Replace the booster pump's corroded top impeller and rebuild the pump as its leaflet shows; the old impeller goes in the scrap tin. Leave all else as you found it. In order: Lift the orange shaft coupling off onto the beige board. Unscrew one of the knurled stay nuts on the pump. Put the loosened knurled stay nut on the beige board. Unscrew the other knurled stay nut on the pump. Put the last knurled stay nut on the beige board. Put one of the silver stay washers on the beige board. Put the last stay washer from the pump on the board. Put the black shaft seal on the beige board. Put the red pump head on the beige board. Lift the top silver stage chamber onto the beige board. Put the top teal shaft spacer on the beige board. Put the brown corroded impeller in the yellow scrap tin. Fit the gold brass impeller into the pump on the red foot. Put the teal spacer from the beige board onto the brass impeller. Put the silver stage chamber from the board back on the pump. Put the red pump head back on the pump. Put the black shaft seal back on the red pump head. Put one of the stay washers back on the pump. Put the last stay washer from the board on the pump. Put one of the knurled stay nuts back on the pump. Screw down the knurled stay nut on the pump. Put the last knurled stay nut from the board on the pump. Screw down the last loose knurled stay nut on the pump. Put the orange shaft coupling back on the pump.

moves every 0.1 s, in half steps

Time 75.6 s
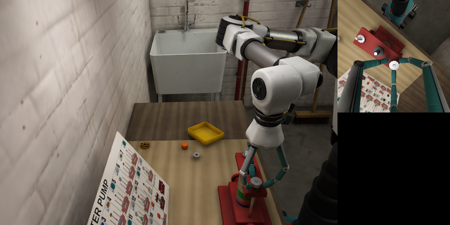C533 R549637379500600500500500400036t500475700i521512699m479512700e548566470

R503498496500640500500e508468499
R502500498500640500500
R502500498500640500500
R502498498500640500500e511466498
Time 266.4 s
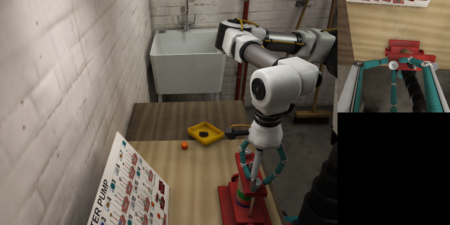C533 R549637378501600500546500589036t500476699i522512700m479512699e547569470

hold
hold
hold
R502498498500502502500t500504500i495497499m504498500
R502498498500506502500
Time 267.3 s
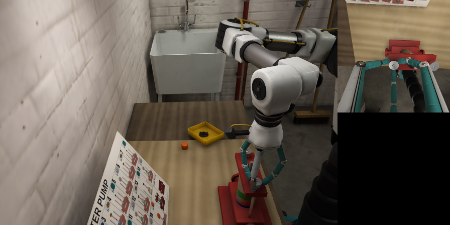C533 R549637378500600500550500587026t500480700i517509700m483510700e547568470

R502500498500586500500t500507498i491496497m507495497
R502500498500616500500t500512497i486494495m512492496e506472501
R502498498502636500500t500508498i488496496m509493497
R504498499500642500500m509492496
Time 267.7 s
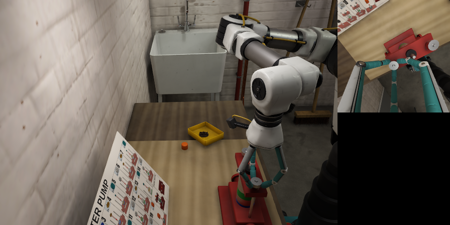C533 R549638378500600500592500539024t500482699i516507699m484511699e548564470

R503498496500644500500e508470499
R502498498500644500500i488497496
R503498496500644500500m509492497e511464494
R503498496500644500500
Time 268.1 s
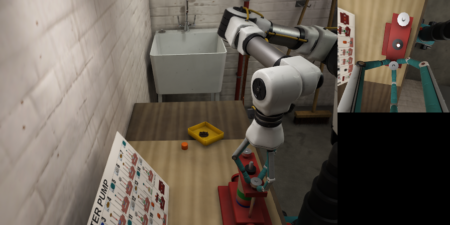C533 R549638378500600500589500454024t500482699i516508699m484510699e550559470

R503498496500644500500e515458496
R500498498500644500500t500508498i486496496m510491496
R500498498500644500500t500507498i488498496m509491496e517458495
R500498498500644500500
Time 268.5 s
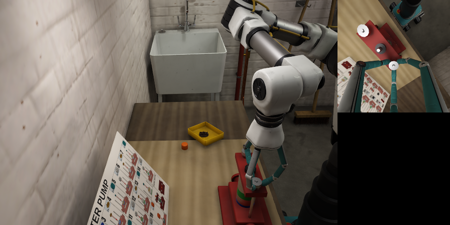C533 R549638378500600500522500402024t500482699i516508699m484510699e552552469

R500498498500644500500t500508498i486496496m510490496e522454491
R500498498500644500500t500509497i485495495m512490495
R500498498500644500500t500510497i483494495m514489495e526450488
R500498500500644500500
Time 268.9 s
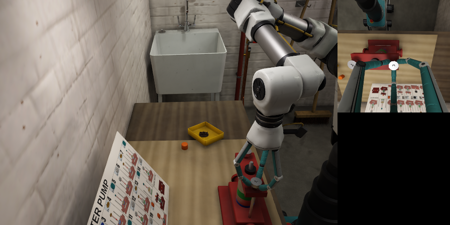C533 R550638378500600500439500421023t500482699i515508699m484510699e556543467

R500498500500644500500i483495495e531448483
R500498500500644500500i483495494
R500498500500644500500e540446476
R502498500500644500500
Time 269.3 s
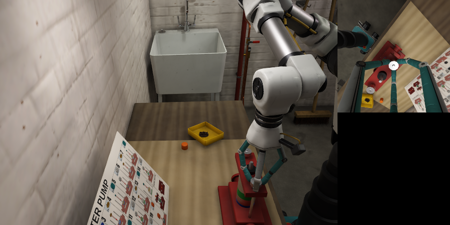C533 R549638378500600500400500496023t500482699i515508699m484510699e562534464

R502498502502644500500e548446467
R502498502502640500500
R502498502502618500500
R504498503500588500500e534470475
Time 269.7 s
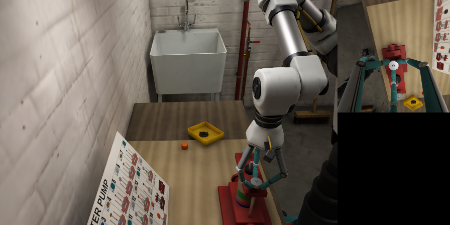C533 R549638378500600500430500572023t500482699i515508699m484509699e570525458

R504498503500552500500
hold
R504498501
hold
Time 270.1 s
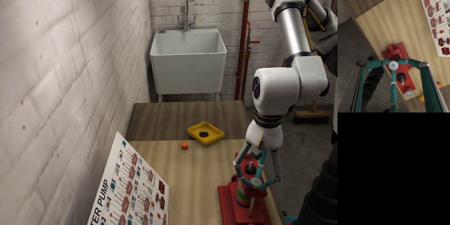C533 R549638378500600500449500586023t500482699i515508699m484509699e574523456

hold
R504498501500498500500t500505499i492498498m507494498
R504498503500496500500t500499500i500499500m501500500
R504498503500488500500i501500500m499500500
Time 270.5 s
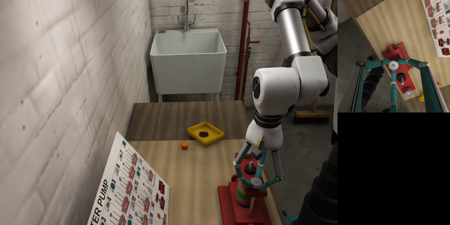C533 R549638378500600500447500585025t500480699i516508699m483510699e574523456

R506498503500476500500t500499500i501501500m499501500
R504498503500446500500t500499500i501502500m498501500
R504498503500414500500t500498500i501501500m497502500e465532527
R502500500500386500500t500497500i502501500
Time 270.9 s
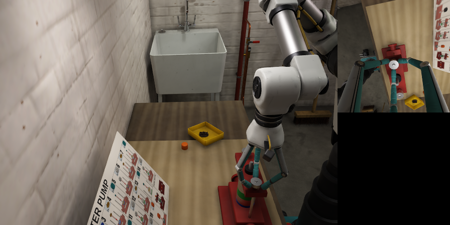C533 R549638378500600500420500560031t500478699i518510700m480511699e570526459

R502500500500372500500t500499500e455548531
R502498498500366500500
R502498498500364500500i499499499e457552528
R502498498500362500500i501501500
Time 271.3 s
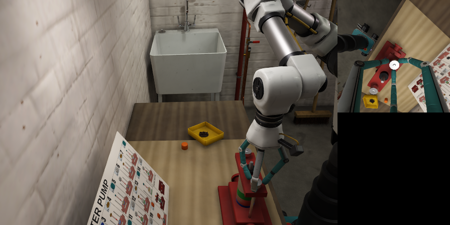C533 R549638378500600500401500483033t500478699i519511699m479512699e562534464

R502498498500362500500t500499500e464554523
R502500498500362500500
R502498498500362500500e471550516
R502498498500362500500t500499500
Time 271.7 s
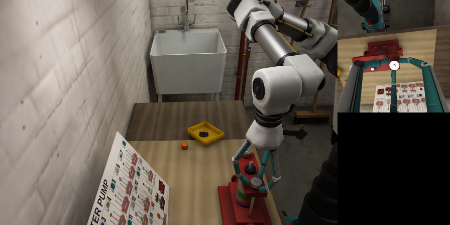C533 R549638379500600500447500415034t500477699i520512700m479512699e556544468

R502498498500362500500e478544511
R504500499500362500500
R502500498500362500500e483540505
R502498498500360500500
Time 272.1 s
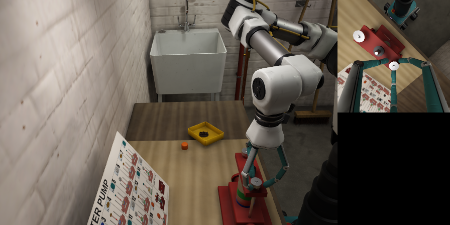C533 R550638379500600500528500404035t500476699i520512700m479512699e552552470

R500498498500360500500
R502498498500362500500e486540502
R502500498500362500500
R503500496500362502500
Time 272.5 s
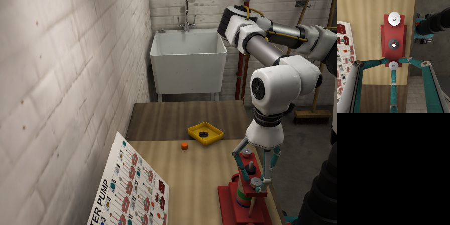C533 R549638379501600500590499457035t500476699i520512700m479512699e550559470

R503500496500362502500e490536500
R502498498500362502500
R502498498502362500500e494526499
R502498498500360500500
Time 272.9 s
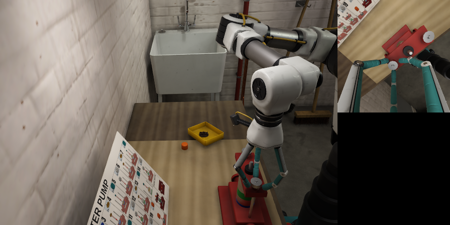C533 R549638379500600500592500539035t500476699i520512700m479512699e548565471

R503500496500366500500
R502500498500386500500e494522501
R502498498500414502500
R502498498500448502500
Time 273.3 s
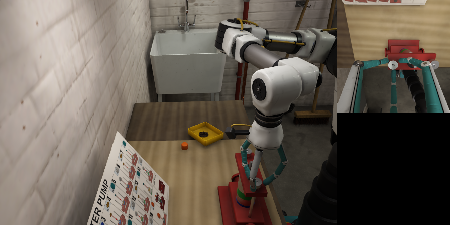C533 R549638379500600500549500587035t500476699i520512700m479512699e547569470

hold
hold
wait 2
R502498498500502500500t500504500i495497500m504498500
R501498496500506500500
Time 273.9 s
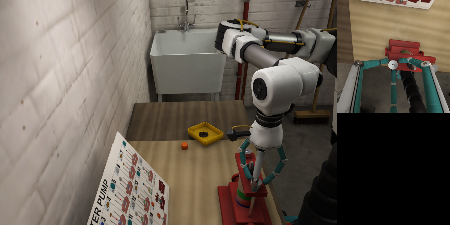C533 R550638379500600500544500590033t500477699i519511700m480511699e547569471

R501498496500510500500t500504500i495497500m504498500
R501498496502516500500t500499500i495497500m504498500
R503498496502532500500i499500499m504497500
R503498496500554500500t500502500i496497498m503498499
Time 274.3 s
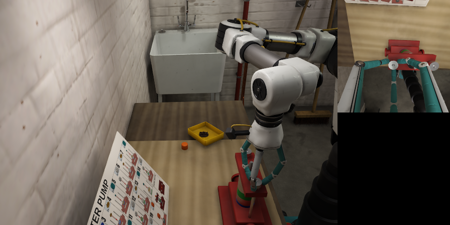C533 R549638379500600500550500587026t500479699i516509700m484510700e547569470

R501500496500586500500t500508498i490494496m509494496e504484503
R500500498500616500500t500513496i484491494m514490494
R500498498500634500500t500510497i485492495m512491495
R500498498500642500500t500510497i485491494m514490494e508468503
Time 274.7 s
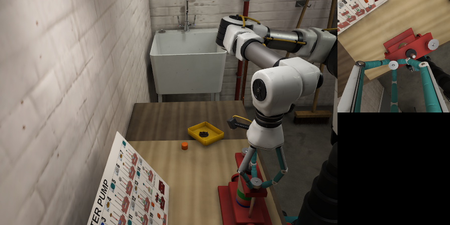C533 R549638378500600500592500538023t500481699i515509699m486511699e548566470

R500498498500644500500t500507498i489493496m509492496
R500498498500644500500i488493496m510491496
R500498498500644500500t500509497i487492495m512490495e511464498
R500498498502644500500t500508498i488493496m510491496
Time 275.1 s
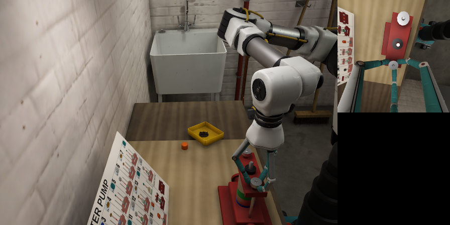C533 R549638378500600499589499454023t500481698i515509699m485511699e549560470

R500498498502644500500t500509498i487492495m512490495
R500498500500644500500t500510497i485491494m514489494e513464496
R502498500500644500500t500511497i484490494
R502498500500644500500i484491494e519454495
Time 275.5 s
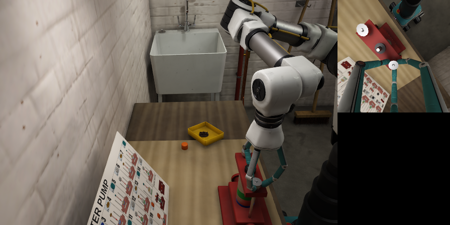C533 R549638378500600500521500402023t500481699i515509699m486511699e552553469

R502498500500644500500
R502498500500644500500e524450490
R502498500500644500500t500509497i486492495m512490495
R502498500500644500500t500508498i487492496m511491496e529448484
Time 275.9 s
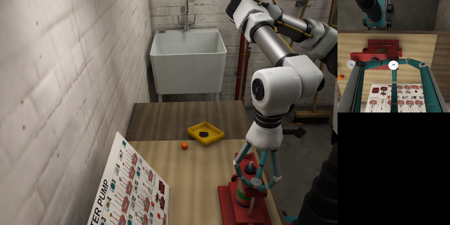C533 R549638378500600500439500421023t500481699i515509699m486511699e556544467

R504498501500644500500t500509497i485491494m512490495
R504498501500644500500t500508498i487493496m511491496e534448479
R504498501500644500500t500507498i488494496m509492496
R504498501500644500500t500508498i487492495m511491496e541448472
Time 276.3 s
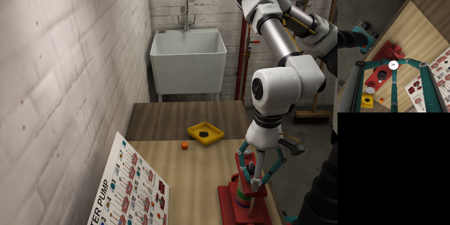C533 R549638378500600500400500497023t500481699i515509699m486511699e562535464

R504498499500642500500t500507499i488493496m509492497
R504498499500638500500t500508498i487492495m510491496e548450465
R504498499500616500500t500510497i485492494m512490495
R502498498500588500500t500508497i487493495m511490495
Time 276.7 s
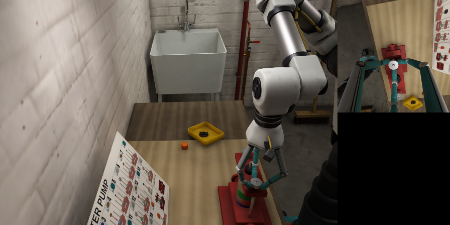C533 R549638378500600500430500571023t500481699i515509699m486511699e570526459

R502498498500552500500t500509497i485491494m512489495
Rt500508498i487492495m511491496
Rt500509497i486491494m512490495
Rt500511497i484491494m514489494
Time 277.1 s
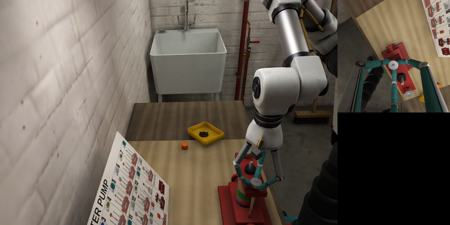C533 R549638378500600500448500585023t500481699i515509699m486510699e572524457

hold
hold
Rt500506498i491495497m508494497
R504498499500498500500t500501500i498499500m502499500
R504498499500490500500t500499500i501500500m499500500
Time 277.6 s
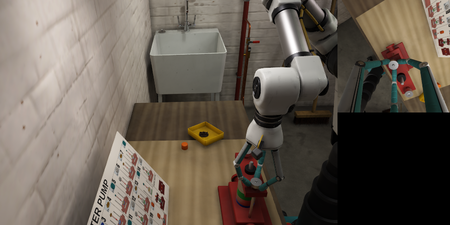C533 R549638378500600500447500585025t500480699i515510700m485511700e572524457

R504498499500476500500t500498500i501500500m499500500
R502500498500446500500t500498500i501500500m498500500e478520511
R503500496500414500500t500497500i501500500m498501500
R503498496500386500500t500499500i502501499m498502500
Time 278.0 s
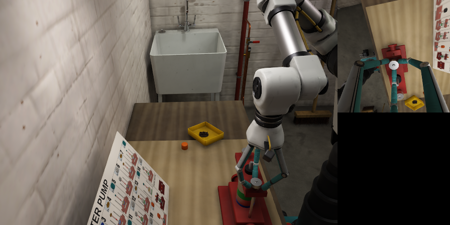C533 R549638378500600500426500567029t500478699i518511700m483512700e569527459

R502500498500372500500e455550529
R500498500500366500500m499501500
R502498498500362500500t500499500i502501500m498500500
R502498498500362500500m497499500e462554522
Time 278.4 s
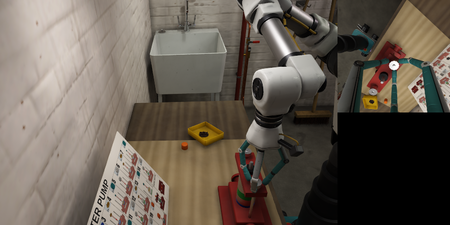C533 R550638378500600500400500494032t500477699i519512699m481513700e561536465

R502500498500362500500
R502498498500362502500t500499501i501500501e472548514
R502498498500362502500
R502498498500362500500e476546510
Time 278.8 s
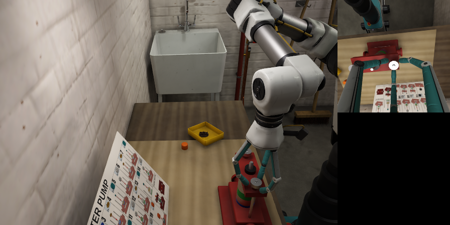C533 R549638378500600500447500415036t500476700i521512700m479512700e556545468

R502500498500362500500
R503498496500362500500
R502500498500362500500e481546505
R500498498502362502500
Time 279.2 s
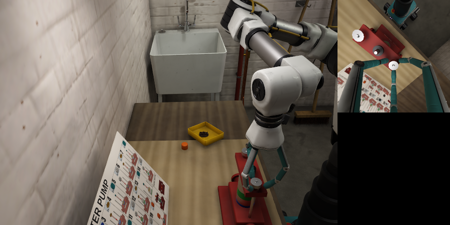C533 R549638378501600500528499404036t500476700i521512700m479512700e552553469

R502498498500362502500e488534502
R502498498500360500500
R502500498500360500500
R500500498500362500500e490534500
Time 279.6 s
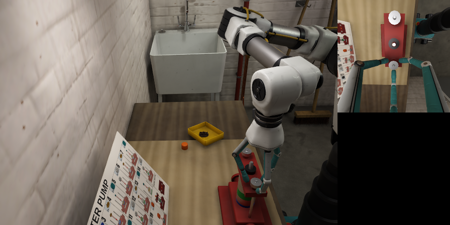C533 R549638378500600500591499458036t500476700i521512700m479512700e549560470

R502500498500362500500
R502498498500362502500
R504498499500362502500e492530497
R502498498500362502500
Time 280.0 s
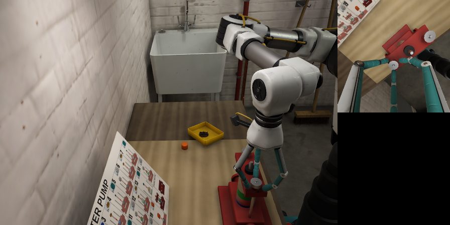C533 R549638378500600500592500539036t500476700i521512700m479512700e548565470

R502498498500366500500
R503498496500386500500e496520499
R503500496500412500500
R502498498502448502500
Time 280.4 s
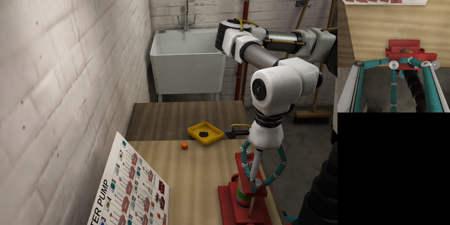C533 R549638378500600500549500587036t500476700i521512700m479512700e547569470

hold
R500498498500494500500
hold
hold
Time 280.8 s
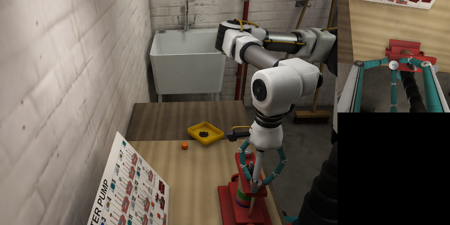C533 R549638378500600500543500590036t500476700i521512700m479512700e547569470

R502500498500502500500t500504500i497498500m503498500
R502500498500506500500t500506500i495497500m505497500
R502500498500510500500t500506500i495497500
R502498498500516500500t500501500i495497500m505497500
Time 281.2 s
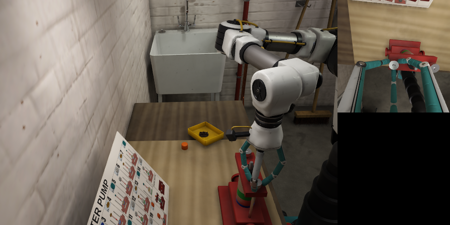C533 R549638378500600500547500588027t500480700i517510700m483510700e547570470

R502498498502532500500i499499500m505497500
R502498498502554500500t500505499i495497498m503498499
R500500498500588500500t500511497i489495496m508495496
R500500498500616500500t500512496i486495495m510493495e504480501
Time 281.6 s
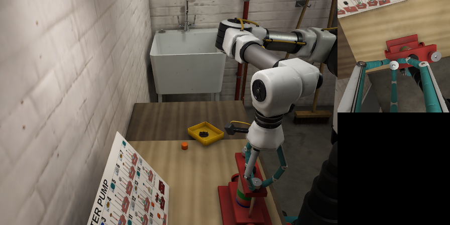C533 R549638378500600500576500565024t500482700i517508700m485510699e547568470

R502498498500634500500t500510497m510491496
R502498498500642500500e508464499
R504498499500644500500i487495496m511490496
R504498499500644500500
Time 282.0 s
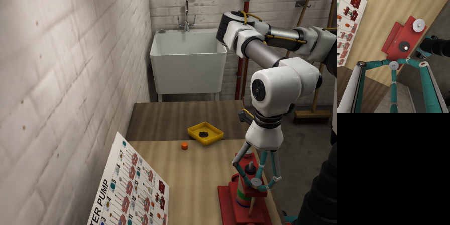C533 R549638378500600500599500485024t500482699i516508700m484510699e549563470

R503498496500644500500e509470497
R503498496500644500500t500510496i486495495m512491495
R503498496500644500500m513490495e513460494
R502498498500644500500t500511497i485495495
